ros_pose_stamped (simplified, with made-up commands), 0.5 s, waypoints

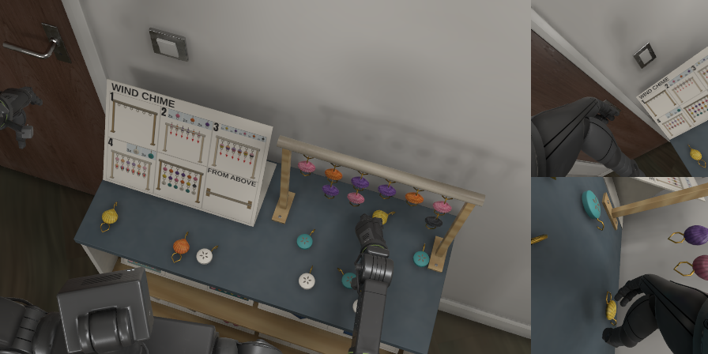R 531 -436 802, 45 -44 -78, 77 63 9, 43, tips 12 12 104, 20 67 105, 5 67 106, -8 34 56, -18 33 50. L 478 308 1237, 0 0 -100, -100 0 0, 81, tips 13 10 103, 18 -89 104, 3 -90 105, -11 -90 102, -24 -88 86. Base. Camera -169 -264 2455, 44 7 -90, 15 -99 0
right_pose: {position: {x: 0.5307, y: -0.4361, z: 0.8023}, orientation: {x: 0.416, y: 0.846, z: -0.101, w: 0.318}}
right_gripper: {position: 0.0427}
right_thumb: {thumb_x: 0.0121, thumb_y: 0.0120, thumb_z: 0.1044}
right_index: {index_x: 0.0202, index_y: 0.0674, index_z: 0.1053}
right_middle: {middle_x: 0.0051, middle_y: 0.0671, middle_z: 0.1057}
right_ring: {ring_x: -0.0079, ring_y: 0.0341, ring_z: 0.0558}
right_little: {little_x: -0.0182, little_y: 0.0328, little_z: 0.0497}
left_pose: {position: {x: 0.4778, y: 0.3085, z: 1.2371}, orientation: {x: 0.708, y: -0.707, z: -0.001, w: 0.000}}
left_gripper: {position: 0.0806}
left_thumb: {thumb_x: 0.0126, thumb_y: 0.0103, thumb_z: 0.1033}
left_index: {index_x: 0.0177, index_y: -0.0890, index_z: 0.1043}
left_middle: {middle_x: 0.0033, middle_y: -0.0895, middle_z: 0.1052}
left_ring: {ring_x: -0.0106, ring_y: -0.0901, ring_z: 0.1021}
left_little: {little_x: -0.0237, little_y: -0.0879, little_z: 0.0857}
base: {forward: 0.0000, left: 0.0000, turn_left: 0.000}

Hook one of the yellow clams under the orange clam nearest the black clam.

right_pose: {position: {x: 0.5883, y: -0.4443, z: 0.7932}, orientation: {x: 0.495, y: 0.841, z: -0.109, w: 0.187}}
right_gripper: {position: 0.0430}
right_thumb: {thumb_x: 0.0121, thumb_y: 0.0118, thumb_z: 0.1044}
right_index: {index_x: 0.0201, index_y: 0.0670, index_z: 0.1053}
right_middle: {middle_x: 0.0051, middle_y: 0.0663, middle_z: 0.1057}
right_ring: {ring_x: -0.0079, ring_y: 0.0342, ring_z: 0.0559}
right_little: {little_x: -0.0181, little_y: 0.0328, little_z: 0.0498}
left_pose: {position: {x: 0.4779, y: 0.3084, z: 1.2371}, orientation: {x: 0.707, y: -0.707, z: -0.001, w: 0.001}}
base: {forward: -0.0001, left: 0.0000, turn_left: 0.000}
